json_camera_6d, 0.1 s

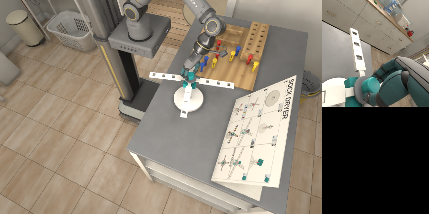R 127 -135 842, 8 49 87, -85 48 -20, 23, tips 11 20 104, 17 57 105, 3 55 105. Base. Camera 1717, -7 -49 -87
{"arm": {"position": [0.127, -0.135, 0.842], "rotation": [0.514, 0.724, -0.460, -0.854, 0.482, -0.196], "gripper": 0.023, "thumb": [0.011, 0.020, 0.104], "index": [0.017, 0.057, 0.105], "middle": [0.003, 0.055, 0.105]}, "base": [0.000, 0.000, 0.000]}

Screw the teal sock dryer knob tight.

{"arm": {"position": [0.130, -0.136, 0.842], "rotation": [0.260, 0.829, -0.495, -0.963, 0.261, -0.068], "gripper": 0.009, "thumb": [0.013, 0.025, 0.103], "index": [0.017, 0.053, 0.105], "middle": [0.003, 0.054, 0.105]}, "base": [0.000, 0.000, 0.000]}
